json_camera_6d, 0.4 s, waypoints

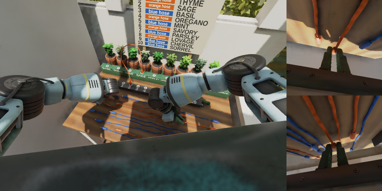R 197 131 632, 67 58 46, 28 -77 57, 13. L -296 17 718, -69 27 68, -27 77 -58, 13. Base. Camera 621, 0 -60 -80
{"right": {"position": [0.197, 0.131, 0.632], "rotation": [-0.686, 0.258, 0.680, 0.275, -0.774, 0.571], "gripper": 0.013}, "left": {"position": [-0.296, 0.017, 0.718], "rotation": [0.675, 0.582, 0.454, -0.273, 0.768, -0.579], "gripper": 0.013}, "base": [0.000, 0.000, 0.000]}

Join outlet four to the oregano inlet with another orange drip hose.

{"right": {"position": [0.182, 0.010, 0.563], "rotation": [-0.771, -0.049, 0.636, 0.435, -0.769, 0.468], "gripper": 0.000}, "left": {"position": [-0.234, -0.084, 0.637], "rotation": [0.863, 0.343, 0.370, -0.110, 0.844, -0.525], "gripper": 0.000}, "base": [0.000, 0.000, 0.000]}
